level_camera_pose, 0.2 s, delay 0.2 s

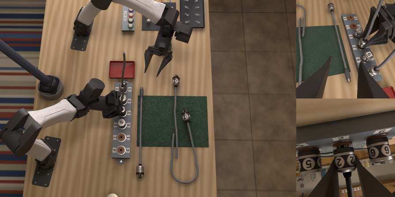R -115 1536 517, 82 56 7, -8 0 100, 30. L 7 1412 629, -30 55 -78, -93 0 36, 45. Camera 2390, 0 94 35, 100 0 0
R471884379582556507492500600030 L502853407470555422407500536045

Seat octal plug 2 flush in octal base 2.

R471885379582557507492499600020 L502853407470555422407499536045
